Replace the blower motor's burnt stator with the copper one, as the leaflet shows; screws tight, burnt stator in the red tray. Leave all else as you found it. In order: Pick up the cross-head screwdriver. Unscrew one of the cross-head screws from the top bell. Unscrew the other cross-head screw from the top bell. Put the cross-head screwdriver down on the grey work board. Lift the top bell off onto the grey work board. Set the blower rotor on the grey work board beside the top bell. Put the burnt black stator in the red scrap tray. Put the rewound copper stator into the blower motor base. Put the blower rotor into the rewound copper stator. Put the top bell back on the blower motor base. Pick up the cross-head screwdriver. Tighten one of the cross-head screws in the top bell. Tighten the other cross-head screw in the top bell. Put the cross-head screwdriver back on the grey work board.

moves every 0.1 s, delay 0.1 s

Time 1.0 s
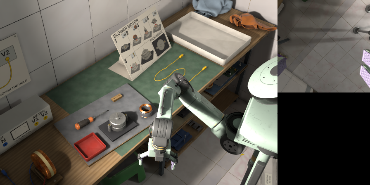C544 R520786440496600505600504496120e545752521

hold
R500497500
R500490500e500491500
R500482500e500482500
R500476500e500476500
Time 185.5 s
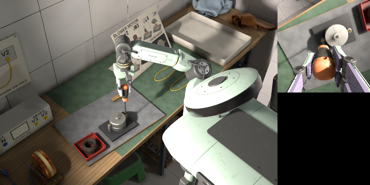C544 R486763527499600496402499479031e570736529

R500503500500562500500e506499498
R500503501500562500500e505502500
R500503501500561500500e504502500
R500503500500562500500e502501500
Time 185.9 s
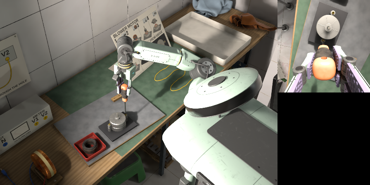C544 R486763527496600498420498561031e573733527

R500503500500562500500e501501501
R500503500500562500500e500498499
R500503500500561500500e499498499
R500503500500561499500e496500501
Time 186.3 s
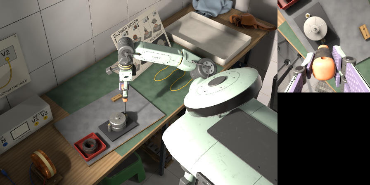C544 R486763527495600501496498600031e574733526

R500503500500561499500e494502503
R500503501500561500500e495498500
R500503501500561500500e496495498
R500503501499560500500e495497499
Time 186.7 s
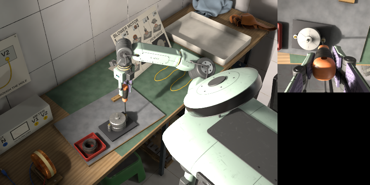C544 R486763527498600505575498566031e572732526

R500503500500561500500e494501502
R500503500500562500500e495500501
R500503500500562500500e496498499
R500503501499562500500e496499500
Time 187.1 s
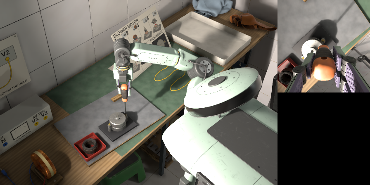C544 R486763527502600505599499487031e570731526

R500503501499562500500e499493496
R500502500499558500500
R500500500500538500500e502487490
R500498499500510500500
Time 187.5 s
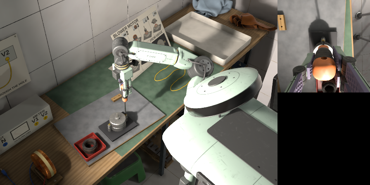C544 R486763527504600501554498416031e570727524

R500497500500479500500
R500497500500454500500e493522517
R500499500500442500500
R500501500500440499500e494521514
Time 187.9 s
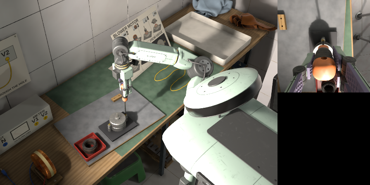C544 R486762527504600502571499429031e569731526

R500501499500439499500
R500500499500439500500e498513507
R500500500500440500500e502507503
R501499500500440500500e503505502
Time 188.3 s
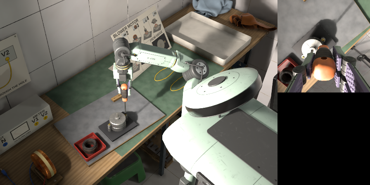C544 R486763527501600504600498508031e567739531

R500499500500440500500e504503501
R500500500500440500500e506499498
R500500500500440500500e505500499
R500500500500439500500e503505502
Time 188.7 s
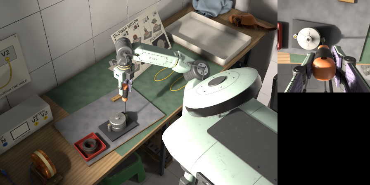C544 R486763527498600504559498581031e568740531

R500500500500440500500e502503501
R501500500500440500500e502501500
R501499500500439500500e502499499
R500500500500440500500e498501501
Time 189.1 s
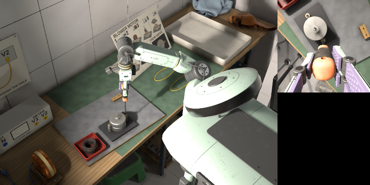C544 R486763527496600501475498597031e569741532

R500500500500440500500e497501501
R500500500500439500500e497500501
R500500501500439500500e497497499
R500500500500439500500e495500501
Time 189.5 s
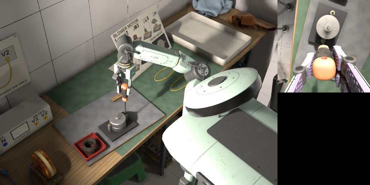C544 R486763527497600497410498543031e569742532

R500500500500440500500e495498500
R500499500500444500500e498492497
R500499500501463500500e500491496
R500500500501485500500
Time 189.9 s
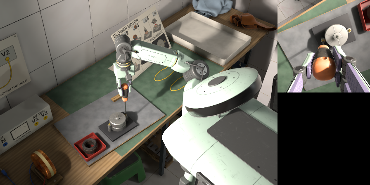C544 R486763527500600495408498461031e567740532

hold
hold
R499499500
R499500500
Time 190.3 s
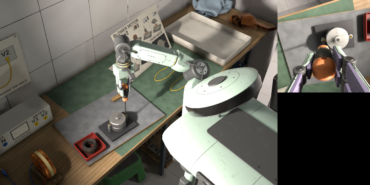C544 R486763527501600496414499449031e567739531

R499502500
R500505500500504500500
R500504500500525500500
R501503500500547501500e516480485
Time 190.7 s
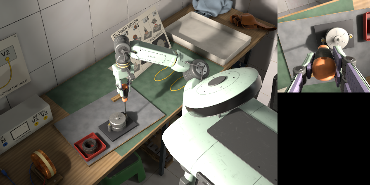C544 R486763527501600496413499451031e567740531

R501503500500559501500e516479484
R500503500500561500500e511490491
R499503500500562499500e505498497
R500503500500561500500e504501500
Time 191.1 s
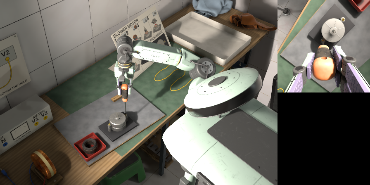C544 R486763527497600497403498524031e573733526

R500503500500562500500e504501500
R500503500500562500500e502501500
R500503500500563500500e500501500
R500503500500563500500e500500500
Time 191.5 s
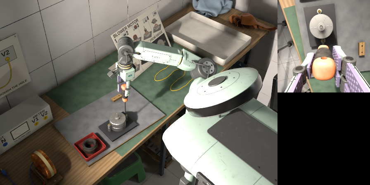C544 R486763527495600500456498590031e573733526

R500503501500563500500e498500501
R500503501500562500500e496500501
R500503500500562500500e496500501
R500503500500563500500e495500501
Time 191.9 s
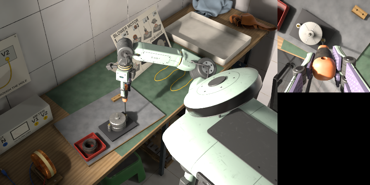C544 R486763527497600503542498591031e573733526

R500503500500563500500e494500502
R500503501499559500500e495499500
R500503501499539500500
hold
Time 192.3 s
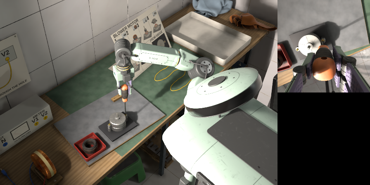C544 R486763527500600505596499527031e571732526

R500503500500504500500
hold
hold
R500499500500496500500
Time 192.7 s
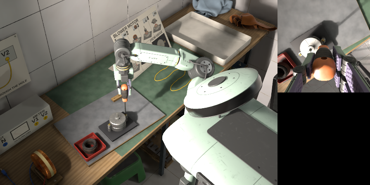C544 R486763527501600505599499515031e571731526

R499495501500487500500
R498493503500469500500
R496495506500454500500
R491497510500446499500
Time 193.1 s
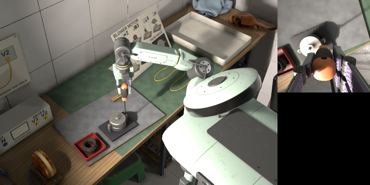C544 R485762527500600505594499535031e570733527

R486497512500444499500e482514511
R483498511500444500500e482508507
R481499509500444500500e484501503
R479500506501443500500e481503503
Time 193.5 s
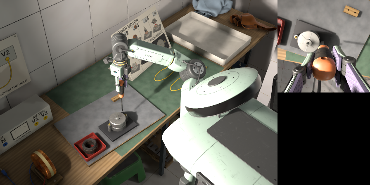C544 R480761531497600503542499591031e563740532

R479500501501444501500e482499501
R479500496500443501500e479504502
R480499493500444500500e480499500
R481500490500444500500e480501500
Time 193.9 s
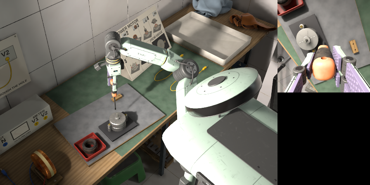C544 R471761532496600500462499592031e554741533

R483500487500444500500e481499499
R485500484500443501500e482501499
R487500482500444500500e485497497
R491500481500445500500e487498498
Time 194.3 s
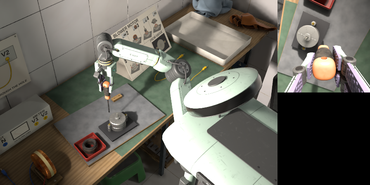C544 R464761527497600497407499536031e546741533

R495500480500445500500e487504500
R500500479500444500500e490505501
R503500479500445500500e495500499
R507499480500445500500e500496498
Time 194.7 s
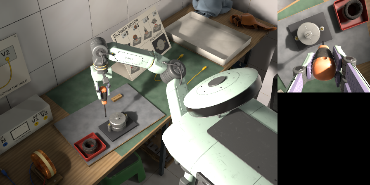C544 R462761519500600496409499458031e541742533

R510500482500444500500e503495498
R509500487499445500500e504494498
R507500492499450499500e503496499
R504500496500466499500e501498499
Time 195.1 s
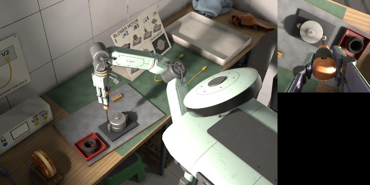C544 R465761512503600497467499406031e542740532

R502500498500485500500e501500500
hold
R500500500
hold
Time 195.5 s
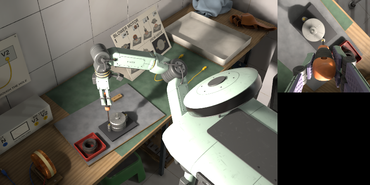C544 R466761510504600498497498400031e542739532

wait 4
R500501501
R500502501
R500504500
R500505500
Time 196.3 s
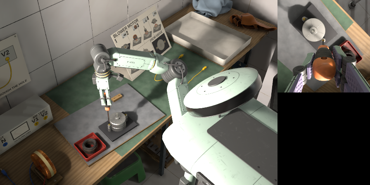C544 R466762511504600498497498400031e542740532

hold
R500502500
hold
hold
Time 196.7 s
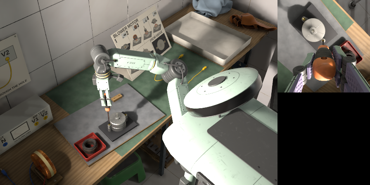C544 R466762511504600498497498400031e542740532

hold
R500502500500523500500
R500503500500548500500e515481492
R500503500500560500500
R500503500500561500500e513486493
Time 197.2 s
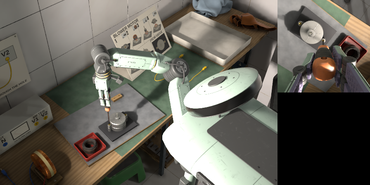C544 R466762511503600497466498406031e545737531

R499503500500561500500e508495497
R500503500500562500500e508498499
R500503500500561500500e507501501
R500503500500561500500e505505503
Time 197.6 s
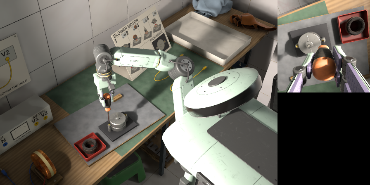C544 R466762510500600496407499464031e549732529

R500503500500561500500e504503502
R500503500500561500500e504502501
R500503500500561500500e504500500
R499503501500560500500e501501501
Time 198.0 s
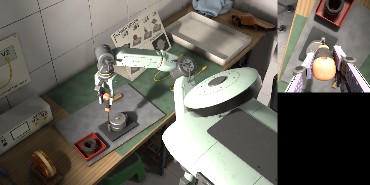C544 R466762510496600498413498549031e551733529

R499503501500561500500e499503502
R499503500500560500500e499500500
R500503500500560500500e500497498
R500503500500561500500e498498499
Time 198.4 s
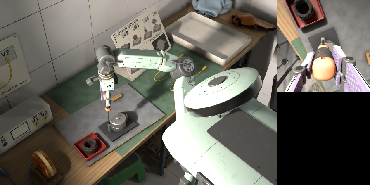C544 R466763510495600501480498598031e551733529

R499503500500560500500e495502501
R499503500500561500500e494499499
R499503501500561500500e496497498
R500503501500561500500e495500500
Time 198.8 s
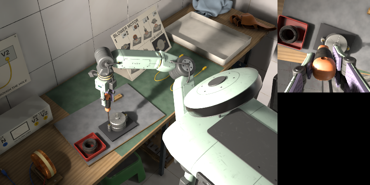C544 R466763510498600504562498578031e550732529

R500503501500562500500e495500500
R500503500500562500500e496498498
R500503500500560500500e496499499
R500503500500560500500e497498498
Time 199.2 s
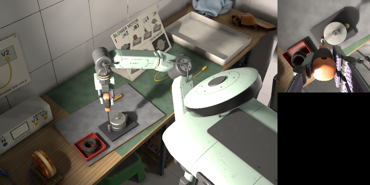C544 R466763510501600504600499503031e548731528

R500503501499561500500e498497498
R500502501499557500500
R500500501500537500500e503491494
R500497500500511500500
